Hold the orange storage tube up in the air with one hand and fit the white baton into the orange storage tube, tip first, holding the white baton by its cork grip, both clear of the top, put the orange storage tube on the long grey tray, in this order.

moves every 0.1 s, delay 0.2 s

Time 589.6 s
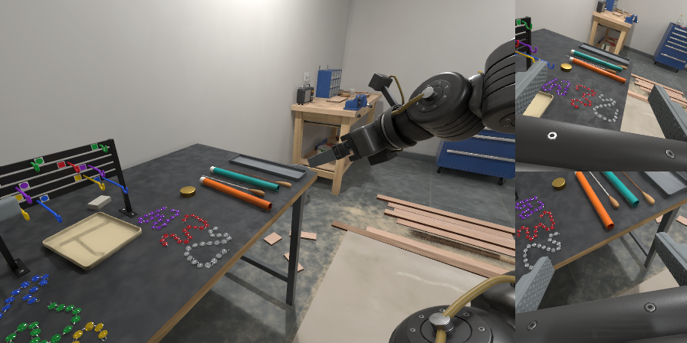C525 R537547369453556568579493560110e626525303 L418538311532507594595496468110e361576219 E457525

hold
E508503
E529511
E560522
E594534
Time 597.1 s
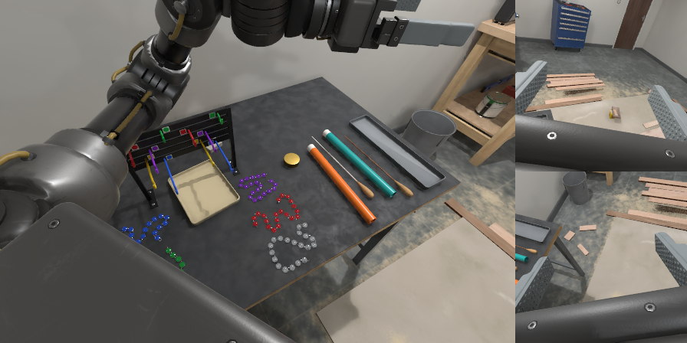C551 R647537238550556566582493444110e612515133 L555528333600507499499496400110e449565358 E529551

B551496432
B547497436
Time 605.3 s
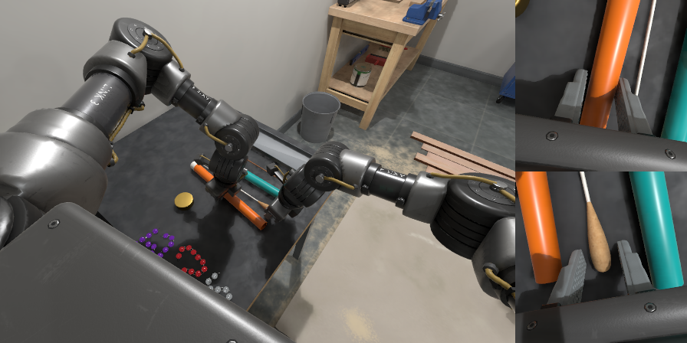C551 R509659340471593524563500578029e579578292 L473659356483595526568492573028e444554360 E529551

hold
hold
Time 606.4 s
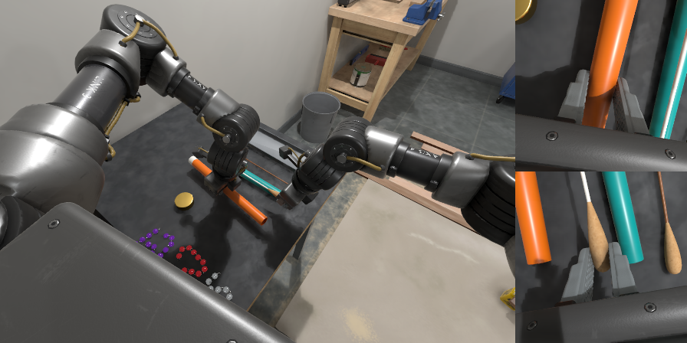C551 R519644342471593524563500578018e588568292 L473651357483595526568492573027e443548360 E529551

R557482499500502500500 L519480516501502499500
R558484497500503499500 L522483518501502498500e509485498
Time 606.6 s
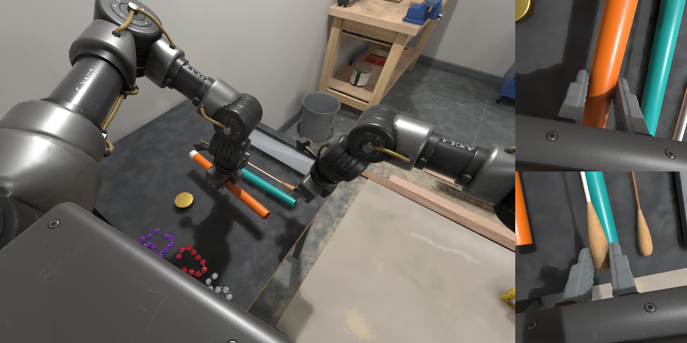C551 R532637343471593524564500577018e601562288 L476644359484595526569491572027e443542359 E529551

R560487495500504499500 L524486519502503497500
R560489493500504499500 L525488519502503497500
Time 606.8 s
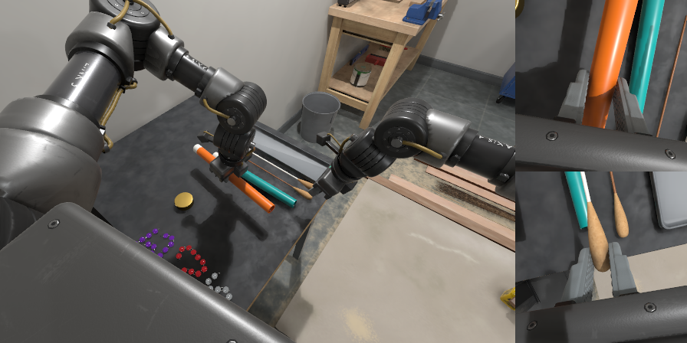C551 R540635343471593525564500577018e604561286 L479642361485595526569491572027e443541359 E529551

R560490491500504499500 L525489519502503497500
R559491489500504499500 L525491520501502497500
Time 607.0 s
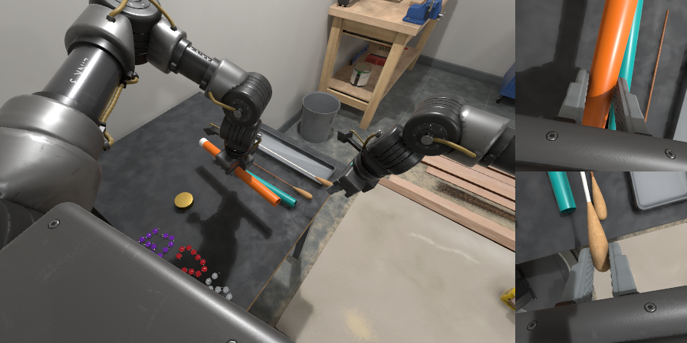C551 R554631342473593526567499575018e616558279 L485638366488595528570489570027e446538358 E529551

R559492487500504499500 L525493520501502497500
R559492485500504499500 L526494521501503497500
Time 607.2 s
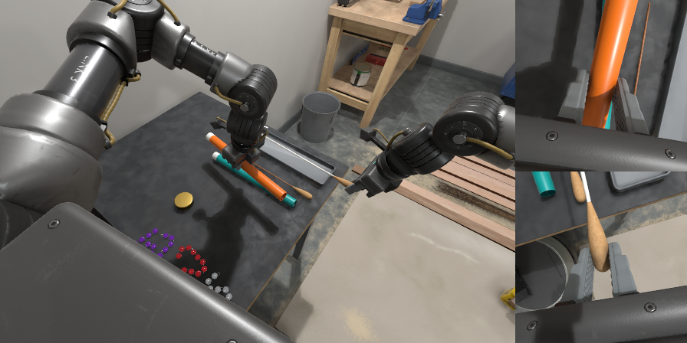C551 R565629340474593526569498573018e623556273 L489636369490595529571487569027e447537358 E529551

R557494481500503499500 L526494520502503497500
R556495478500503499500 L526495520502503497500
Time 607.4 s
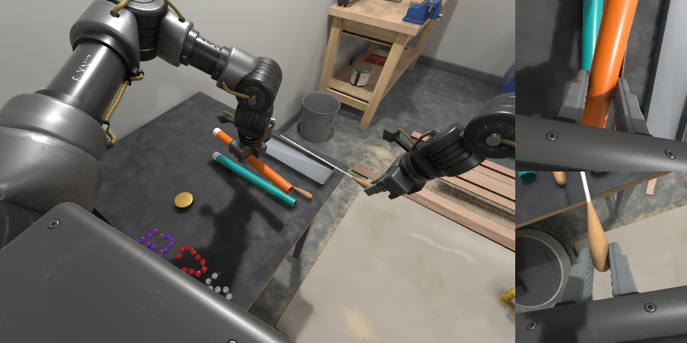C551 R577628338475593527570498571018e629555267 L494635373492595529572485568027e450537358 E529551

R554496473500504499500 L526496520502503497500
R552495469500504499500 L526496521501503497500e513500499
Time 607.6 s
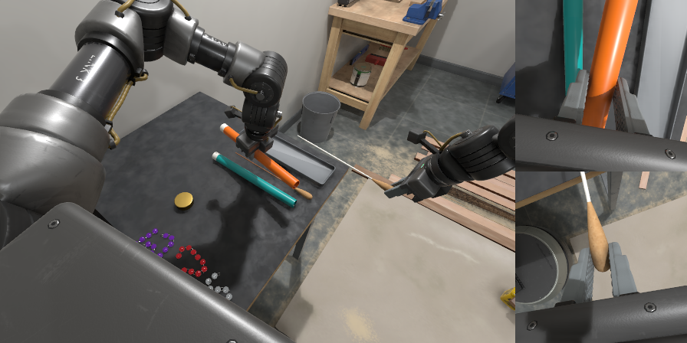C551 R588627334476593528572497570018e635554260 L499634377494595531573483566027e452537358 E529551

R543496461500504499500 L525496520501503497500e516498498
R533497454500504499500 L525497520502502497500
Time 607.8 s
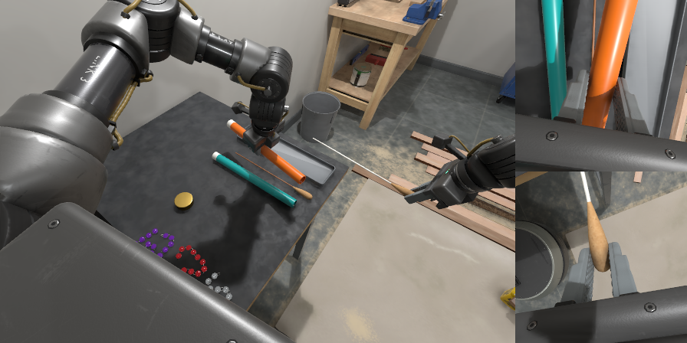C551 R598626329478593529574497567018e640553252 L504633381497595531574481564027e455537358 E529551

R514499447500504499500 L523498517502502497500
R497498446e517497457 L520497515
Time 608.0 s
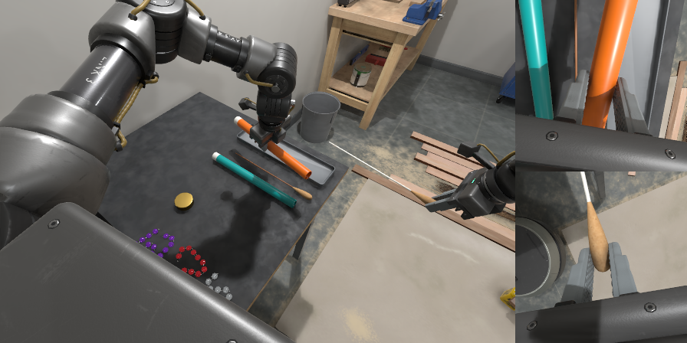C551 R606626321479593529575496566018e645553242 L509633385499595532575480563027e458538357 E529551

R480499450500502500500 L516498513
R471499458 L512499511
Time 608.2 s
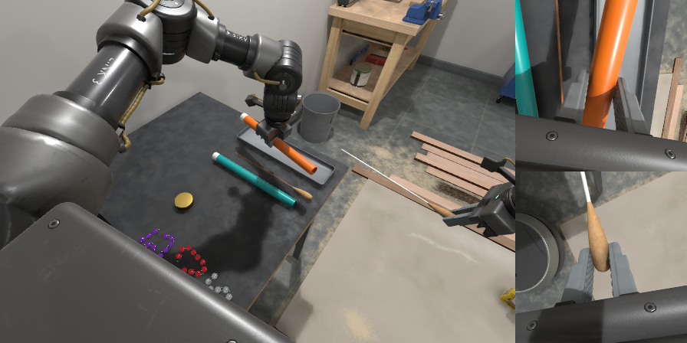C551 R609625311481593530577495563018e648553234 L514632389501594533575478562027e461538357 E529551

R471500469 L509500509
R478500480 L507500506
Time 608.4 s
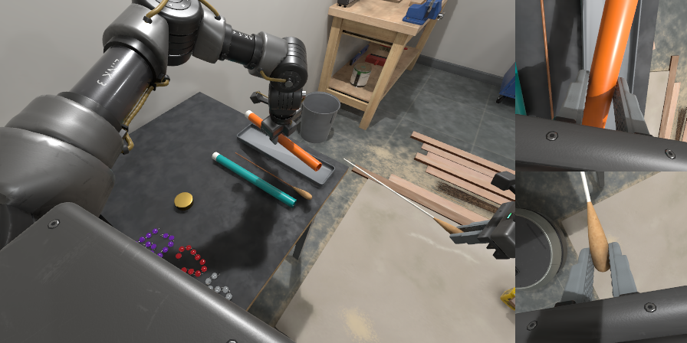C551 R606625304481593531578495563018e650553231 L516632391501594533575477562027e462538357 E529551

R488500490 L504500503
R495500496
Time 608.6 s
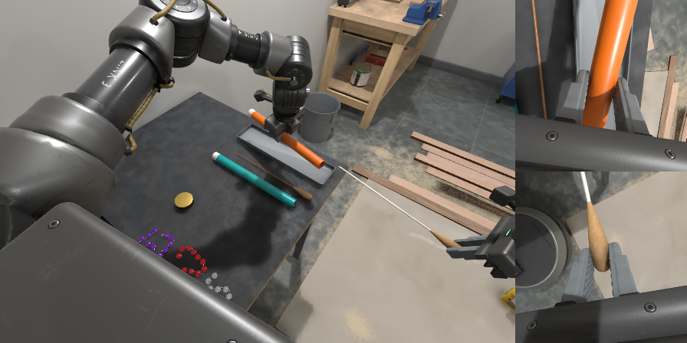C551 R600625296481593531578495562018e651553228 L518632393501594533575477562027e465539357 E529551

hold
hold
